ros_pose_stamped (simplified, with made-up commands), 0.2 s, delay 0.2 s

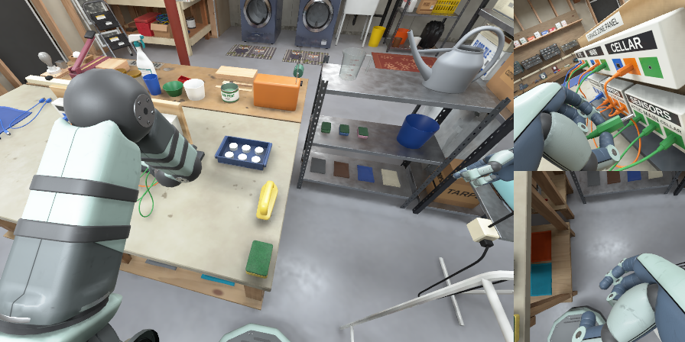R 465 -334 348, -20 79 -58, 59 -38 -72, 20, tips 14 17 90, 14 62 91, 5 37 63, -8 34 55. L 556 397 180, 54 21 -81, -20 -91 -37, 3, tips 14 -27 91, 15 -47 92, 6 -38 53, -9 -36 47. Base. Head 10 49. Camera 132 12 678, 65 11 -75, 17 -99 0
right_pose: {position: {x: 0.4652, y: -0.3338, z: 0.3478}, orientation: {x: -0.828, y: -0.321, z: -0.059, w: 0.456}}
right_gripper: {position: 0.0199}
right_thumb: {thumb_x: 0.0136, thumb_y: 0.0170, thumb_z: 0.0903}
right_index: {index_x: 0.0139, index_y: 0.0621, index_z: 0.0913}
right_middle: {middle_x: 0.0053, middle_y: 0.0369, middle_z: 0.0625}
right_ring: {ring_x: -0.0082, ring_y: 0.0341, ring_z: 0.0552}
left_pose: {position: {x: 0.5560, y: 0.3974, z: 0.1799}, orientation: {x: -0.941, y: 0.147, z: -0.265, w: 0.153}}
left_gripper: {position: 0.0032}
left_thumb: {thumb_x: 0.0137, thumb_y: -0.0265, thumb_z: 0.0906}
left_index: {index_x: 0.0154, index_y: -0.0471, index_z: 0.0921}
left_middle: {middle_x: 0.0057, middle_y: -0.0376, middle_z: 0.0532}
left_ring: {ring_x: -0.0091, ring_y: -0.0364, ring_z: 0.0473}
base: {forward: 0.0000, left: 0.0000, turn_left: 0.000}
head: {pan: 0.168, tilt: 0.851}

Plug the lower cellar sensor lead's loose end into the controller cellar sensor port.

right_pose: {position: {x: 0.4654, y: -0.3339, z: 0.3478}, orientation: {x: -0.828, y: -0.321, z: -0.059, w: 0.456}}
right_gripper: {position: 0.0201}
right_thumb: {thumb_x: 0.0137, thumb_y: 0.0168, thumb_z: 0.0903}
right_index: {index_x: 0.0140, index_y: 0.0622, index_z: 0.0913}
right_middle: {middle_x: 0.0053, middle_y: 0.0369, middle_z: 0.0627}
right_ring: {ring_x: -0.0082, ring_y: 0.0341, ring_z: 0.0553}
left_pose: {position: {x: 0.5622, y: 0.4249, z: 0.1970}, orientation: {x: -0.940, y: 0.050, z: -0.267, w: 0.208}}
left_gripper: {position: 0.0000}
left_thumb: {thumb_x: 0.0148, thumb_y: -0.0326, thumb_z: 0.0885}
left_index: {index_x: 0.0164, index_y: -0.0420, index_z: 0.0892}
left_middle: {middle_x: 0.0057, middle_y: -0.0376, middle_z: 0.0536}
left_ring: {ring_x: -0.0086, ring_y: -0.0360, ring_z: 0.0469}
